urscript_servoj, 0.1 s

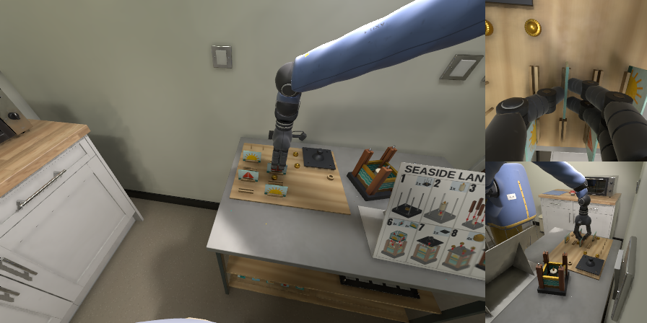R joints 119 8 -126 102 -54 22 -7, 728 69 71, 0 0 -100, -99 -16 0, 1, tips 0 -13 177, 15 10 179, -15 10 179. Torso joints 590. Base. Camera 136 24 612, 70 23 -68, 32 -95 0
servoj([2.0702, 0.1334, -2.1957, 1.7745, -0.9380, 0.3803, -0.1217])
rq_move(254)
set_thumb([0.000, -0.013, 0.177])
set_index([0.015, 0.010, 0.179])
set_middle([-0.015, 0.010, 0.179])
set_torso([0.590])
set_base([0.000, 0.000, 0.0000])

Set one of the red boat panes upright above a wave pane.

servoj([2.0899, 0.1393, -2.1904, 1.7791, -0.9436, 0.3979, -0.1230])
rq_move(255)
set_thumb([0.000, -0.003, 0.172])
set_index([0.015, 0.003, 0.175])
set_middle([-0.015, 0.004, 0.175])
set_torso([0.589])
set_base([0.000, 0.000, -0.0002])
